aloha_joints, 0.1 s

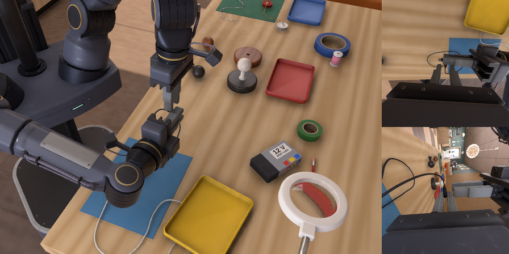R joints -11 81 27 39 39 84 -15, 523 207 120, -51 86 -8, -5 6 100, 9. L joints 12 28 29 81 -29 79 -128, 505 204 150, 2 -8 -100, 51 -85 7, 20. Torso joints 419. Camera 1009 -87 710, -55 38 -74, 56 83 0
[0.213, 0.481, 0.512, 1.420, -0.509, 1.377, -2.230, 0.18, -0.189, 1.421, 0.469, 0.673, 0.684, 1.469, -0.264, 0.08, 0.419]

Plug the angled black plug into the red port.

[0.144, 0.544, 0.444, 1.291, -0.600, 1.443, -2.113, 0.38, -0.186, 1.425, 0.466, 0.666, 0.690, 1.471, -0.233, 0.00, 0.419]
